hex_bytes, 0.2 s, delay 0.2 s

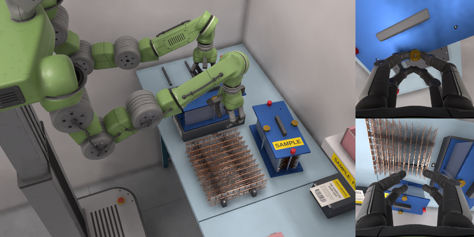R 149 1042 892, 0 100 0, -49 0 87, 34, tips 18 -25 146, 18 25 146, -18 25 146, -18 -25 146. L 76 1081 1155, 0 100 0, -100 0 8, 17, tips 19 17 146, 18 -16 145, -18 -7 146, -18 2 146. Base. Camera 1278, -2 76 65, 100 3 0

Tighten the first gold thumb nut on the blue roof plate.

800800800800800800B988008008008008008008008008008008008008057E97FF7FE801928FBA800800800800800800800800800800800800800800800
